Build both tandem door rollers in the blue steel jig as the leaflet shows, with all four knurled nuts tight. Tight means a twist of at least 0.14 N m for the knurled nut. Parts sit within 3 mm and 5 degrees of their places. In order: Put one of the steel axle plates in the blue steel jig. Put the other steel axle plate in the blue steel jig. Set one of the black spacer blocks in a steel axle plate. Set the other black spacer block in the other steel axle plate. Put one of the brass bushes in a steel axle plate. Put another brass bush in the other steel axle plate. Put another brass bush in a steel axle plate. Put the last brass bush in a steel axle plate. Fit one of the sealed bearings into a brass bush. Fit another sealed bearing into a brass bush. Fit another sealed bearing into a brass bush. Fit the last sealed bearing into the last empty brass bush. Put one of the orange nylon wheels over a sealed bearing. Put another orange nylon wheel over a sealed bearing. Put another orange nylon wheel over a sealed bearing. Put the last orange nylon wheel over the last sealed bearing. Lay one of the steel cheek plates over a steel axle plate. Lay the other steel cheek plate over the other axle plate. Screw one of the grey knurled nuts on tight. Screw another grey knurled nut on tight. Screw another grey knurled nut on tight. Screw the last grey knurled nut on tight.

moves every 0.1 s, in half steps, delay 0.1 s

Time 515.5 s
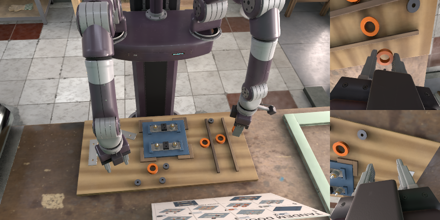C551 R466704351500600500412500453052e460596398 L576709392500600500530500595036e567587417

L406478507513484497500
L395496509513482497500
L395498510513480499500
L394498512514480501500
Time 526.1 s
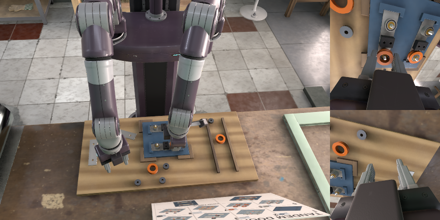C551 R466704351500600500412500453052e460596398 L515712378498599515492484598036e528600407

L499500504474500498500
L500504502486500499500
L500506502
L500508502
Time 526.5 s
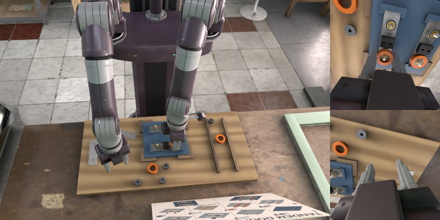C551 R466704351500600500412500453052e460596398 L515713378500600500492500600036e526595411

L501510502
L501506502
hold
hold
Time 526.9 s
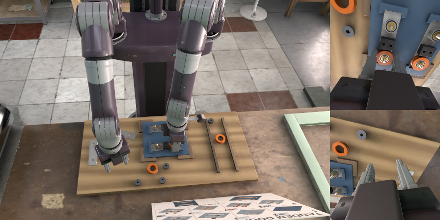C551 R466704351500600500412500453052e460596398 L515715378500600500492500600036e526596411

R524498503500504500500 L500498502500500500510
R548498507500510500500 L500494502
R574502509500518502500 L501476502
R592508511500522500500 L508456502
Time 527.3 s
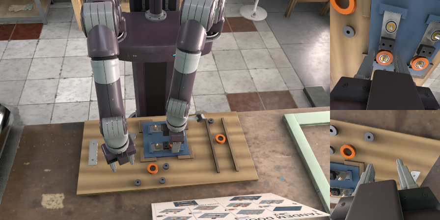C551 R473704352500600500409500458052e463596399 L515714378500600500492500600046e526596411

R598522512500522500500 L537452509
R589536513500522500500 L568462516500500500506
R570538510500518500500 L590478521
R546530507500512498500 L600492521
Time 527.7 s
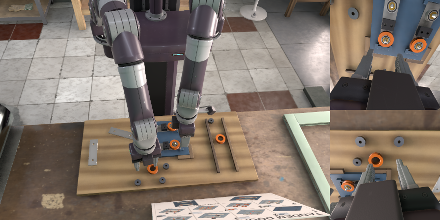C551 R492710354499600500404499474052e475601399 L525705380500600499492501600052e531588414

R522516503 L602504522
R505506503499502498500 L601512524
R500500502 L597524525
L588536520
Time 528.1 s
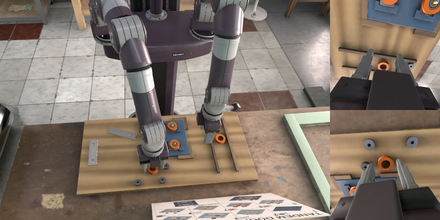C551 R497713355500600500403500478052e479606399 L547707384499600500492500600052e546586415

L568538516
L547532511
L525518508
hold
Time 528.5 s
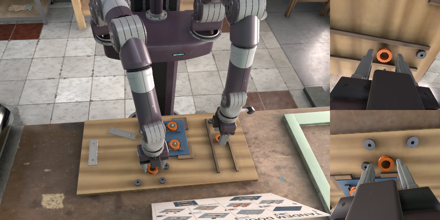C551 R497713355500600500403500478052e479605399 L560714386499600500492500600052e556591412

hold
hold
R500498502
hold
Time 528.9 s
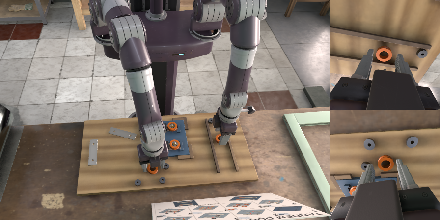C551 R497713355500600500403500478052e479605399 L561714387500600500492500600052e557592412

L498500500
R498498501
hold
hold
hold
